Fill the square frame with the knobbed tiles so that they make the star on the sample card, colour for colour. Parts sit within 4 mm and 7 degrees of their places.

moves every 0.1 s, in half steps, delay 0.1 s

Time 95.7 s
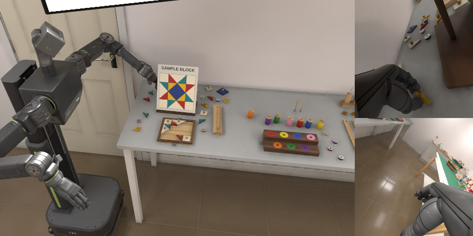C540 R401746419500600500593500464081t513490603i518589604m503590605r489590602l476588586e307719439 L470795663500600500407500464010t513473604i520451605m505450605r492466555l483467550e387717683

Lt500496500i500505500m500504500
Lt500501500i500505500m500499500
Lt500499500i500505500m500501500
Lt500494498i500502499m500503499
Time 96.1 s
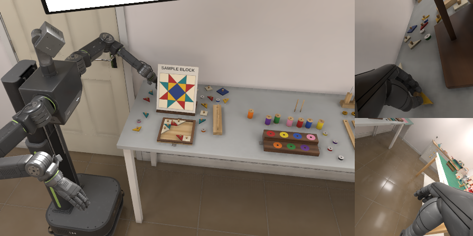C540 R401746419500600500593500464081t513490603i518589604m503590605r489590602l476588586e307719439 L470795663500600500407500464007t513473605i520455606m506451605r492466555l483467550e387717683

Li499500499r500500498l500500498
Lt501493498i499502498m500504499
L498496499t501493499i500501499r500500497l500500498
L498492499i500500499l500500498
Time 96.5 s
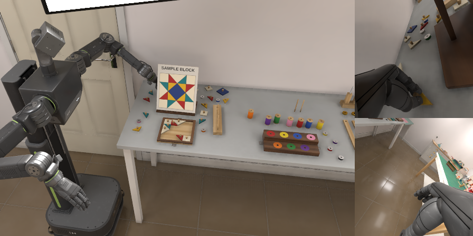C540 R401746419500600500593500464081t513490603i518589604m503590605r489590602l476588586e307719439 L470795663500600500407500464005t512472605i519457606m506453606r492466553l482467548e387717683

L498486499i500500499
L497478501
L497468501i500499499m499504498r500499499
L491456494
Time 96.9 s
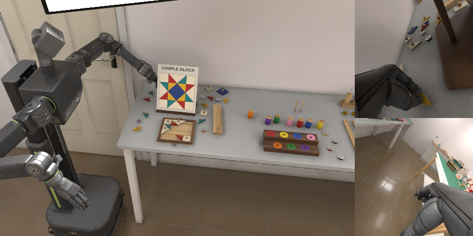C540 R401746419500600500593500464081t513490603i518589604m503590605r489590602l476588586e307719439 L470792663500600500407500464004t512472605i520457606m506452606r492466552l482467547e386717684

L482444484500502500500
L467438463500506500500
L449442443500508500500
L433450420500510500500t501492497i500500499r499500499l500499499
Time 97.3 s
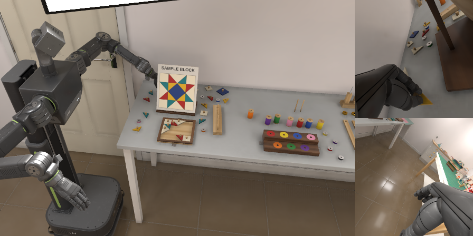C540 R401746419500600500593500464081t513490603i518589604m503590605r489590602l476588586e307719439 L466783658500600500406500466004t513471605i519457606m505453605r492465551l482467546e380716685

L422460403500512500500t501491497i500500499
L421470389499514502500i500500499r500499498l500499499
L425478380499516502500m500505498l500500499
L443484372499516502500i500499499
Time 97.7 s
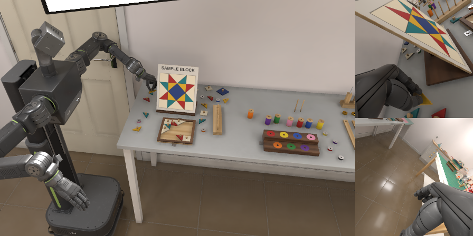C540 R401746419500600500593500464081t513490603i518589604m503590605r489590602l476588586e307719439 L454778641501600501404501473003t513471605i519458605m505452606r492465550l482466545e377716686

L465488366497514501500i500499499
L493494364497512501500e618484458
L523498365e639480437
L549502371e648476419
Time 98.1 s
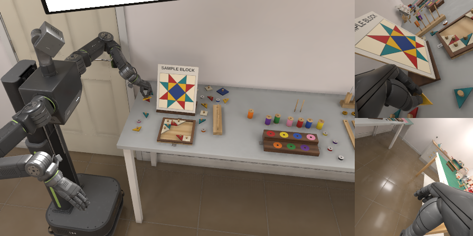C540 R401746419500600500593500464081t513490603i518589604m503590605r489590602l476588586e307719439 L451776620500600500402500479003t513471605i519458605m505452606r492464549l482466545e393714681

L569504379500500500500
L584506385500496500500e632478393
Re498500499 L592508392500492500500e623472379
L599510397499488497500e609462371
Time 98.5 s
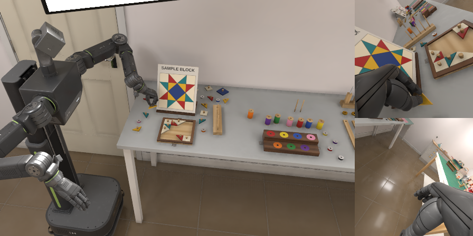C540 R401746419500600500593500464081t513490603i518589604m503590605r489590602l476588586e308720439 L464778601499600500403499478003t513471605i519458605m505452606r492464549l482466545e416711664

L603510403499486497500e593470369
L602514409499486497500
L597518418499486497500
L583520432499488497500
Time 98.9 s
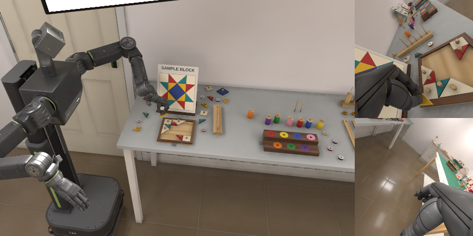C540 R401746419500600500593500464081t513490603i518589604m503590605r489590602l476588586e307720439 L480780585499600501405500470003t513471605i519458606m505452606r492464549l482466545e429708643

L565526448499490497500
L546526466
L526524482
L513520494
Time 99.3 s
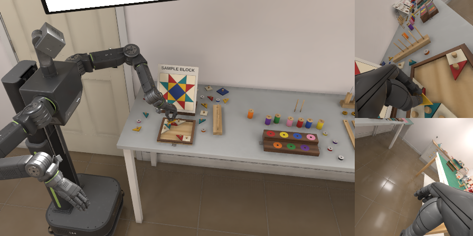C540 R401746419500600500593500464081t513490603i518589604m503590605r489590602l476588586e307720439 L489784578500600500406500466003t513471605i519458606m505452606r492464549l482466545e434712633

Lt501493498i500499500
Lt501494499i500498500
Li500498500r500501501
Lt501493498l500500501
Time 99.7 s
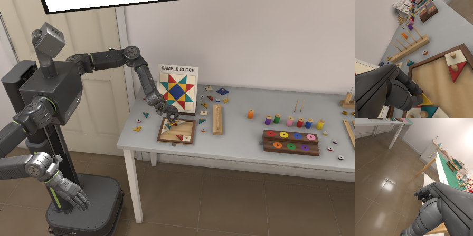C540 R401746419500600500593500464081t513490603i518589604m503590605r489590602l476588586e307720439 L490786577500600500406500466004t513471605i519458606m505453606r492465549l482466545e434713632

Li501498500m500504498
hold
hold
hold
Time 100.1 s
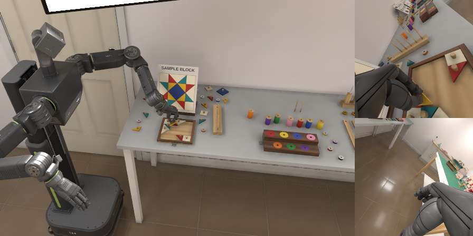C540 R401746419500600500593500464081t513490603i518589604m503590605r489590602l476588586e307720439 L490786577500600500406501466004t513471605i520458606m505452606r492465550l482466546e434713632

L499500504
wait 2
L500506504
L505514504499502502500
L505524504e504508491
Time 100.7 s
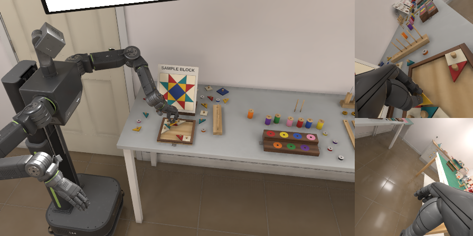C540 R401746419500600500593500464081t513490603i518589604m503590605r489590602l476588586e307720439 L490787578500600500406500466004t513471605i520458606m505452606r492465550l482466546e434714632

L503528503
L499526502
L497522501
L497516501
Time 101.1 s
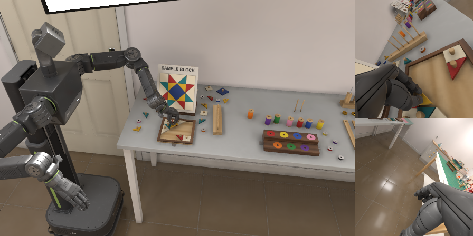C540 R401746419500600500593500464081t513490603i518589604m503590605r489590602l476588586e307719439 L491791578500600500406500467004t513471605i520458606m505452606r492465550l482466546e434715631

L499512504
L496510505
L495506507t500493498i500498500
L493504506i500498500
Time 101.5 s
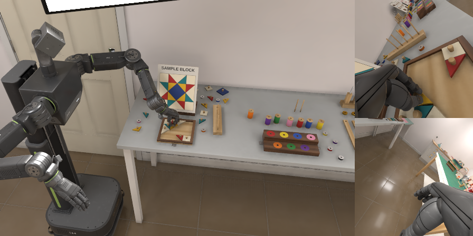C540 R401746419500600500593500464081t513490603i518589604m503590605r489590602l476588586e307719439 L491793578500600500406500467004t513471605i520458606m505452605r492465550l482466546e434716631

Li500498500
Lt500493498i500498500
hold
L499500504
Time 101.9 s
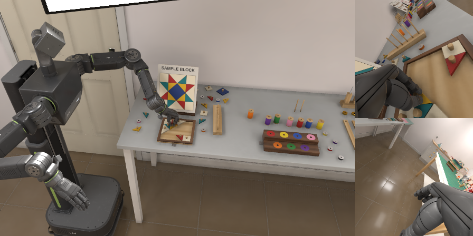C540 R401746419500600500593500464081t513490603i518589604m503590605r489590602l476588586e307719439 L490793578500600500406500467004t513471605i519457606m505452605r492465550l482466546e434717631

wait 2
Lt500497499i500499500m500502499
Lt500499500i500499500m500501500
Lt500501500m500499500
Lt500501500i500497501m500498500
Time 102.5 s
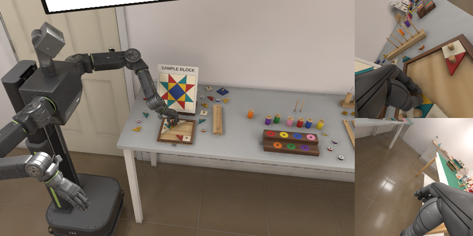C540 R401746419500600500593500464081t513490603i518589604m503590605r489590602l476588586e307719439 L490793578500600500406500467005t513472605i519458605m505452606r492465550l482466546e434717631

Lt500502500i500496501m500497500
Lt500503500i500495501m500497500
Lt500506500i500488500m500495500r500500502l500500501
Lt500504500i500486499m500497500r500500503
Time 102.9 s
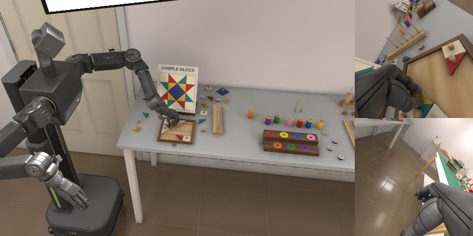C540 R401746419500600500593500464081t513490603i518589604m503590605r489590602l476588586e307719439 L490793579500600500406500467012t513476605i519454607m505448606r492465550l482466546e434717631

Lt500501500i500488498l500500501
Lt500498500i501495499l500500501
Li501501500r500500502l500500501
Lr500501502l501501503
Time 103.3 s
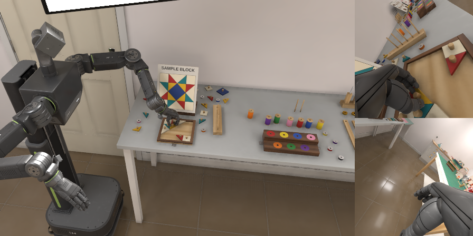C540 R401746419500600500593500464081t513490603i518589604m503590605r489590602l476588586e307719439 L490793579500600500406500467019t513476605i520444605m505446606r492465553l481466547e434717631

L497494501r500501502
L497486501i500501500
L497472503i500501500
L496458505
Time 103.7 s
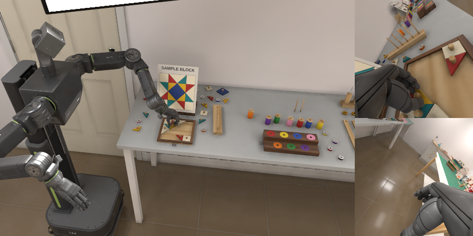C540 R401746419500600500593500464081t513490603i518589604m503590605r489590602l476588586e307719439 L490792578500600500406500467017t513476605i520446605m505446606r492466555l482467550e434716632

L489448513500502500500
L473446524500504500500
L452450541500506500500e476460561
L431456561500510500500
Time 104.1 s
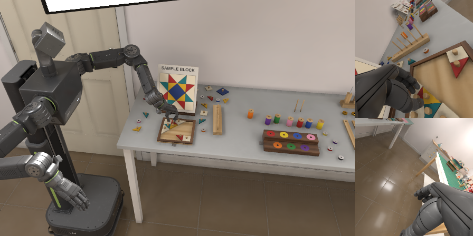C540 R401746419500600500593500464081t513490603i518589604m503590605r489590602l476588586e307719439 L487784581500600500405500468017t513476605i520446605m505446606r492466555l482467550e432711637

L414462576500512500500
L402468586500514500500
L397472593500512500500e426484613
L395478596499512502500
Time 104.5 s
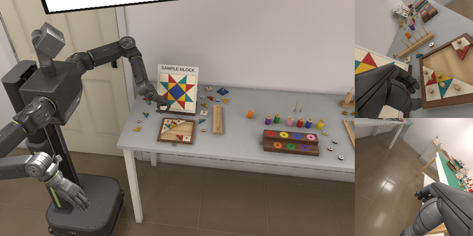C540 R401746419500600500593500464081t513490603i518589604m503590605r489590602l476588586e307720439 L473778594501600500403501475017t513476605i520446605m505446606r492466555l482467550e423707655

L398484600499510502500
L401488605501510503500
L407496610
L418502616
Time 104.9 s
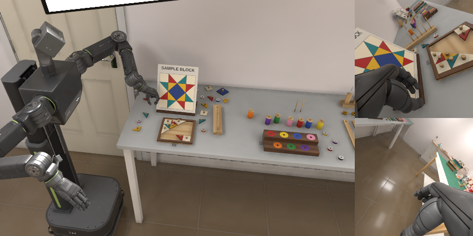C540 R401746419500600500593500464081t513490603i518589604m503590605r489590602l476588586e307719439 L455775613501600500402501481017t513476605i520446605m505446606r492466555l482467550e405708673

L434512624499498502500
L451520631500492500500
L468528629500490500500
L482532622502488501500
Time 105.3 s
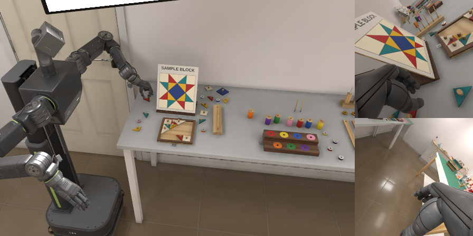C540 R401746419500600500593500464081t513490603i518589604m503590605r489590602l476588586e307719439 L448778631501600499402501478017t513476605i520446605m505446606r492466555l482467550e381716685

L490536601502490501500
L494536580502490501500
L497534552
L498530532
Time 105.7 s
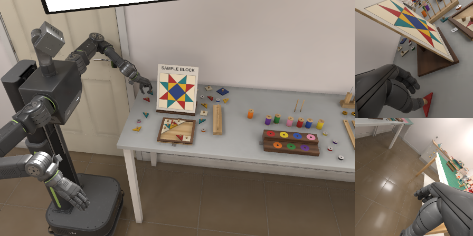C540 R401746419500600500593500464081t513490603i518589604m503590605r489590602l476588586e307719439 L447784645500600500404500473017t513476605i520446605m505446606r492466555l482467550e370718687

L499522514500498500500
hold
hold
hold
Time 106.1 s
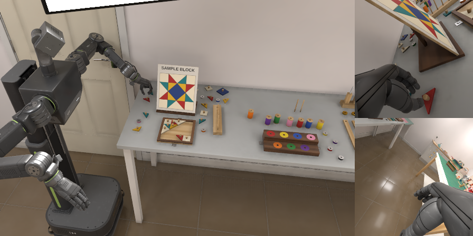C540 R401746419500600500593500464081t513490603i518589604m503590605r489590602l476588586e307719439 L447787647500600500404500472017t513476605i520446605m505446606r492466555l482467550e370718687

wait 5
L501510498
L501522496
L503536497
L503542499
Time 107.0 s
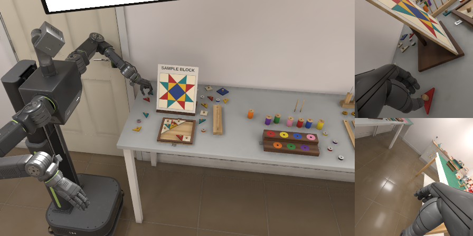C540 R401746419500600500593500464081t513490603i518589604m503590605r489590602l476588586e307719439 L448789646500600500404500472017t513476605i520446605m505446606r492466555l482467550e372718687

L500538500
L498528499
L498516499
L498508499
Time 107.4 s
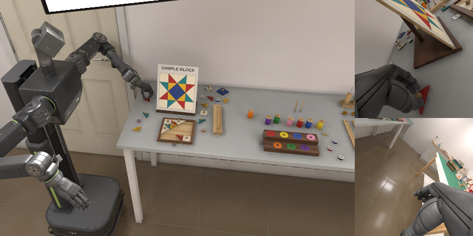C540 R401746419500600500593500464081t513490603i518589604m503590605r489590602l476588586e307719439 L448795646500600500404500472017t513476605i520446605m505446606r492466555l482467550e375718686

hold
hold
hold
Lt500495499i500503500m500504499
Lt500493499i500505500m500506499
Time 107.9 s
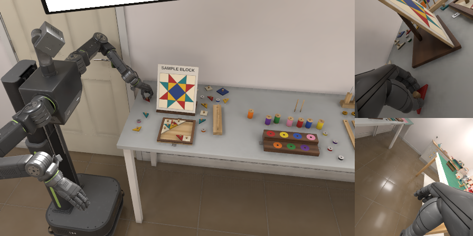C540 R401746419500600500593500464081t513490603i518589604m503590605r489590602l476588586e307719439 L448795646500600500404500472016t513475605i520447605m505447606r492466555l482467550e376718686

Li500505500m500506500
Lt500496500i500505500m500505500
Lt500501500i500505500m500499500
Li500505500
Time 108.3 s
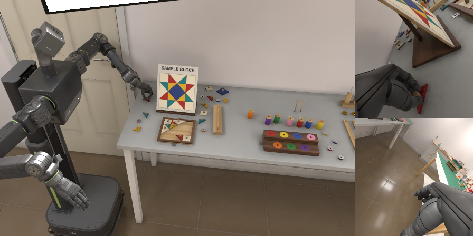C540 R401746419500600500593500464081t513490603i518589604m503590605r489590602l476588586e307719439 L448795646500600500404500472007t513471605i520452605m506451606r492466555l482467550e376718686

Li500506500
Lt500494499i499501499m500504499
Li499501499r500500498l500500498
L497496501
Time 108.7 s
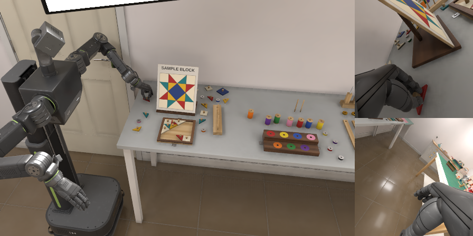C540 R401746419500600500593500464081t513490603i518589604m503590605r489590602l476588586e307719439 L448795646500600500404500472005t513471605i520457605m506451605r492466555l482467550e376718686

L497494501m499504499r500500497l500500498
L499488502i500501499l500500498
L500484500
L498472499t500495498r500499499l500499499
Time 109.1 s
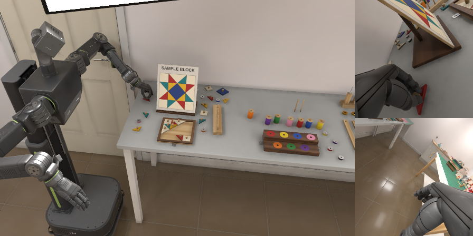C540 R401746419500600500593500464081t513490603i518589604m503590605r489590602l476588586e307719439 L448794646500600500404500472004t513470605i520456605m505451606r492467552l482467547e375718687

L497460497500502500500
L497446486500508500500
L496436473500518500500
L496440451500530500500m500505498r499500499
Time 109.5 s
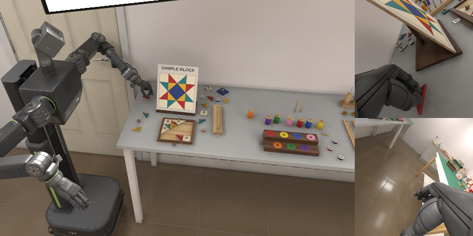C540 R401746419500600500593500464081t513490603i518589604m503590605r489590602l476588586e307719439 L448786644500600500403500476004t513470604i520456604m505451606r492466551l482466546e372718687

L493450435500540500500
L496466423500546500500l500500499
L500474418500550500500t499495499i500500501
L506482419498552499500m500505497r500499499
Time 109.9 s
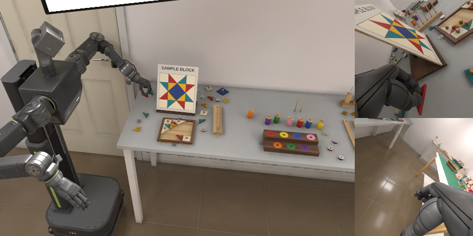C540 R401746419500600500593500464081t513490603i518589604m503590605r489590602l476588586e307719439 L447780635500600501400500496004t513470604i520456604m505451606r491466551l482466546e374717687

L510486420498552499500t499494498m500506497
L516490422498552499500t499493498i500501499r500499499
L520492422498550499500l500500499
L526494424500550500500r500500499
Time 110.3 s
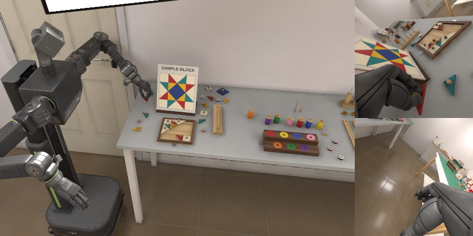C540 R401746419500600500593500464081t513490603i518589604m503590605r489590602l476588586e307719439 L449778621500600500403500525004t513470604i520456605m505451605r491465550l482466545e382715685

L529496426500550500500
L534496425500552500500
L538496427498552499500
L539496427498552499500
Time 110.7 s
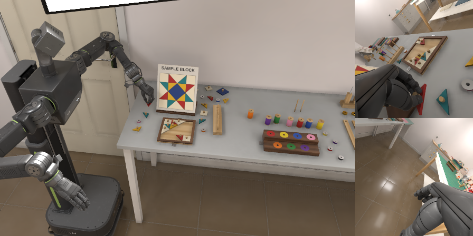C540 R401746419500600500593500464081t513490603i518589604m503590605r489590602l476588586e307719439 L454777609500600501414500551004t513470604i520456605m505451605r491465549l482466545e394713680

L541498428498550499500
L541498428498550499500
L543500429498550499500
L543502429499550497500
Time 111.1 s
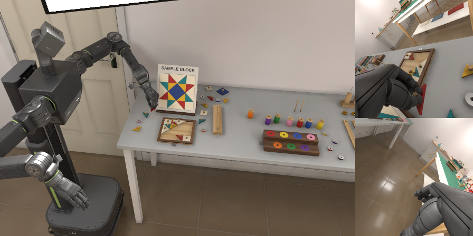C540 R401746419500600500593500464081t513490603i518589604m503590605r489590602l476588586e307719439 L461777597500600500432500573004t513470604i520456605m505451605r491465549l482466545e407711672

L544502427499552497500
L544504427499552497500
L544506427500552500500
L544508427500550500500t498493498
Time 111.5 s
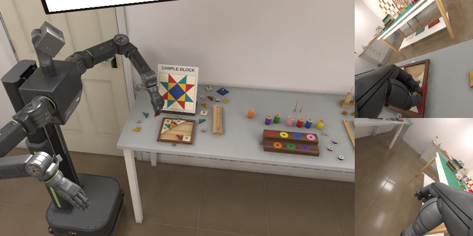C540 R401746419500600500593500464081t513490603i518589604m503590605r489590602l476588586e307719439 L469778585500600500456500590004t513470604i520456605m505451605r491465549l482466545e418712661

L544510427498550499500
L542512426499550497500
L540516430499548497500
L532520440499542497500
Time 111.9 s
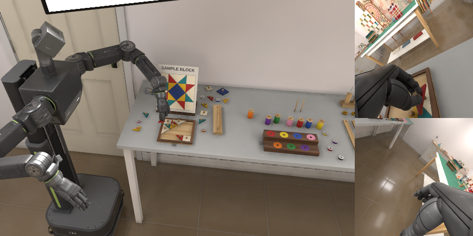C540 R401746419500600500593500464081t513490603i518589604m503590605r489590602l476588586e307719439 L476780573500600500482500598004t512470605i520456604m505451606r491465549l482466545e427718648

L525526452498534499500
L516526470498522499500
L508522484
L502514494
